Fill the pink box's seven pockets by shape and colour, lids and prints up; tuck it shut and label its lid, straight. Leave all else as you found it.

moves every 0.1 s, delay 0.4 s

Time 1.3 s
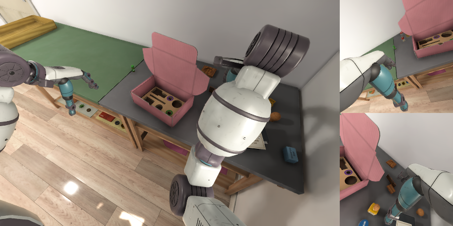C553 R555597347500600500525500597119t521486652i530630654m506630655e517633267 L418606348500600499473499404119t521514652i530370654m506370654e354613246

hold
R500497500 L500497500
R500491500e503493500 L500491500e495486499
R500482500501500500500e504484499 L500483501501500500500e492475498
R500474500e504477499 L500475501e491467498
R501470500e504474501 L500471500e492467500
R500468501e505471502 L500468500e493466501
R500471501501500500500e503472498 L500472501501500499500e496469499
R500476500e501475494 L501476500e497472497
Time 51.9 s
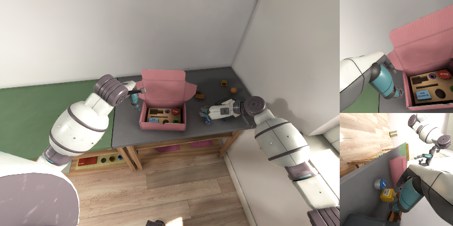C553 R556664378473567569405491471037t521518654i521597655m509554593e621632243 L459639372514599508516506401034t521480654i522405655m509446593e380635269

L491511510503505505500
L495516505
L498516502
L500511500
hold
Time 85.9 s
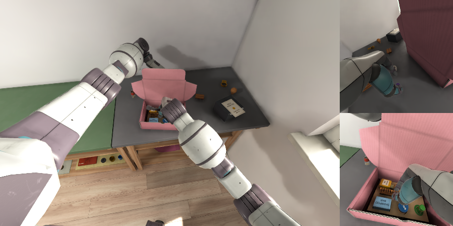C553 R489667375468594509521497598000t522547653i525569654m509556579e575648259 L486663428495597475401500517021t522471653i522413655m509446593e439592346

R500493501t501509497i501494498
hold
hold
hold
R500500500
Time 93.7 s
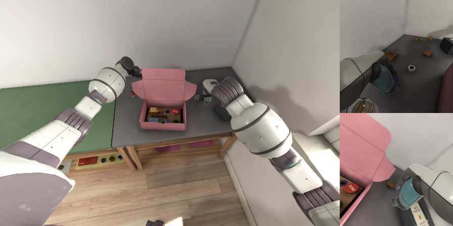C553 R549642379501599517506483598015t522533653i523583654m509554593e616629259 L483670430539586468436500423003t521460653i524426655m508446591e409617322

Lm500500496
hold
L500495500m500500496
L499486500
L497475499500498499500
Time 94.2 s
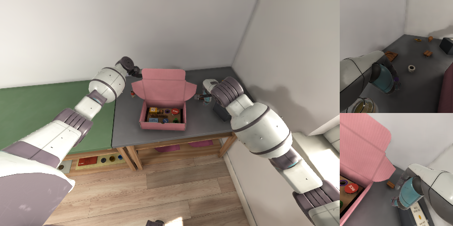C553 R549642379501599517506483598015t522533653i523583654m509554593e616629259 L483670430539586468436500423002t522459653i524427655m509446585e409617322

L494467496501496499500m500499498
L488468491502494498500
L480472487503493497500
L468481481503492495500e457505467
L458488474504491494500e451506457
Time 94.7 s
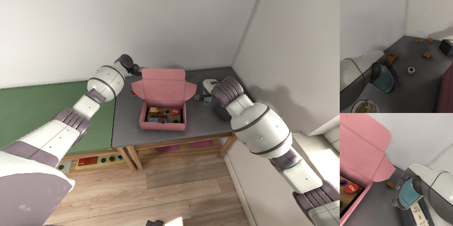C553 R549642379501599517506483598015t522533653i523583654m509554593e616629259 L483665430540586469437501422002t522459653i524427655m509445580e407617321

L451494469505491492500
L450496465506493492500
L451499462505494492500
L454500460505494492500
L458500457504495491500
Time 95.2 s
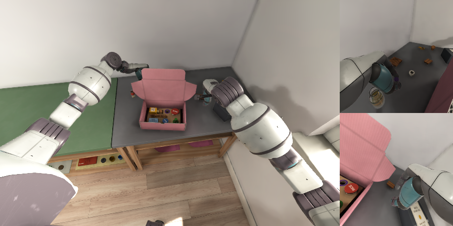C553 R548642379500599517506483598015t522533653i523583654m509554593e616629258 L471653423547585479448508415003t522459653i524427655m509444578e388618308

L462499453503496492500
L468496449503496493500
L476493446502496494500
L485491443501497495500
L493489442500497496500
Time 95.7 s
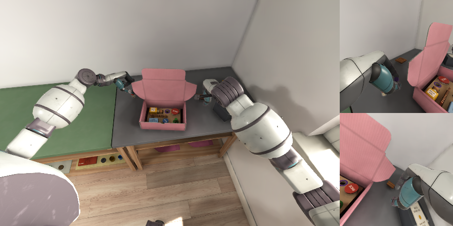C553 R549642379500599517506483598015t522533653i523583654m509554593e616629258 L448651405560580493460523411003t522459653i524427655m509444578e368620279

L503488443499496497500
L512487446498495498500
L520489452497494499500
L525492462496493500500
L532496475495491501500
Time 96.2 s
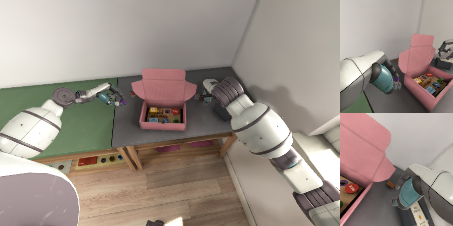C553 R549642379500599517506483598015t522533653i523583654m509554593e616629259 L437646379567574501469529409003t522459653i524427655m509444578e356619248

L537500487494488501500e518521492
L542504499493486502500e540546500
L546509509492484502500
L549510519492482503500
L550514524492481504500
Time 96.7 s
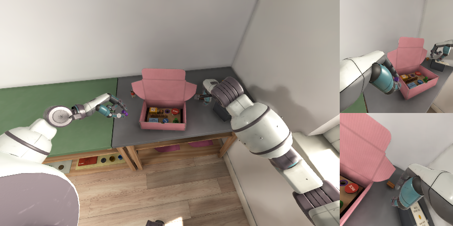C553 R549642379500599517506483598015t522533653i523583654m509554593e616629259 L447641357567574506481524405003t522459653i524427655m509444578e353614229

L549515529492481505500
L548517531493481506500
L546518533493482506500
L545520533494482506500
L541521530494484505500
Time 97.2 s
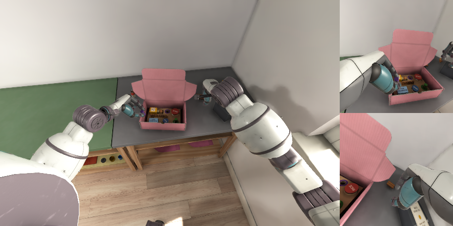C553 R549642379501599517506483598015t522533653i523583654m509554593e616629259 L469646362562578513508511401003t521459653i524427655m509444578e382642234

L535522525495487505500e545507529
L524521518497491504500e517500524
L511520511499494503500e504499512
L503516504
L501508500
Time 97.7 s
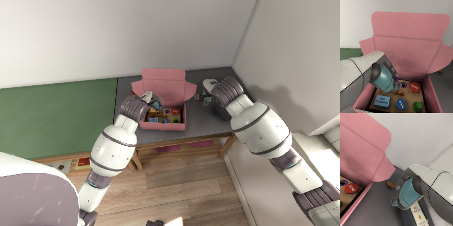C553 R549642379501599517506483598015t522533653i523583654m509554593e616629259 L492655378550584521537501407003t521459653i524427655m509444578e422658250

Lt500492498
hold
hold
L499502501501500501500
L499503502502500502500
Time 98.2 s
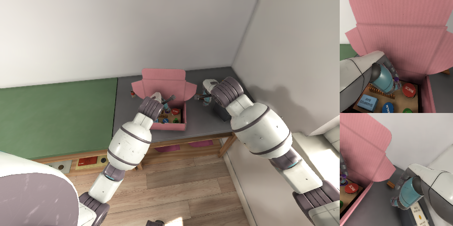C553 R549642379501599517506483598015t522533653i523583654m509554593e616629259 L499663383545587523545500411003t521459653i524427655m509444578e428658256

L500504501
L500504500
L500503500
L500502500
L500502500
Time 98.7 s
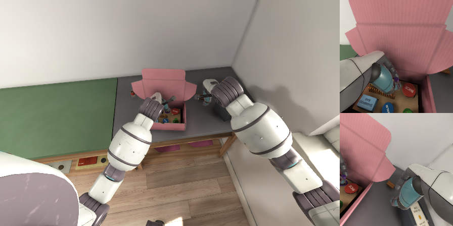C553 R549642379501599517506483598015t522533653i523583654m509554593e616629259 L499663383543587524545502411003t521459653i524427655m509444578e428658256

L500504500
L500506500
L500507500
L500507500
hold
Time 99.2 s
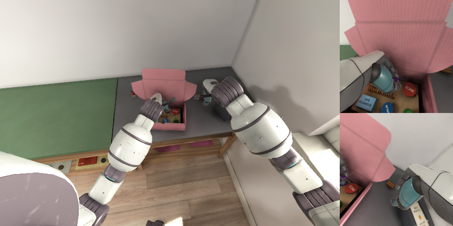C553 R549642379501599517506483598015t522533653i523583654m509554593e616629259 L499665384543587524545502411003t521459653i524427655m509444578e428659255

hold
hold
hold
L499502501
L499499501
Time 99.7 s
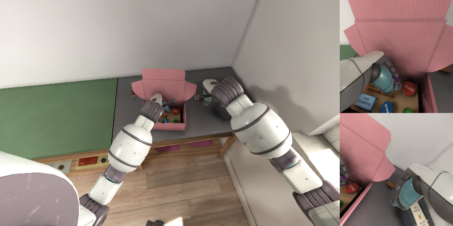C553 R549642380501599517506483598015t522533653i523583654m509554593e616629259 L499666384543587525545503411003t521459653i524428654m509444578e428659255

L499496501
L499494501
hold
hold
hold
hold
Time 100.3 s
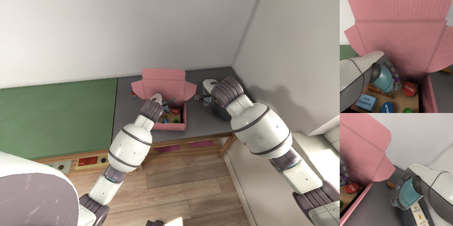C553 R549642379501599517506483598015t522533653i523583654m509554593e616629258 L499665383543587524545502411003t521459653i524427654m509444578e428659255

L500500500
hold
L501501500
L501502500
hold
L500502500
L500504500
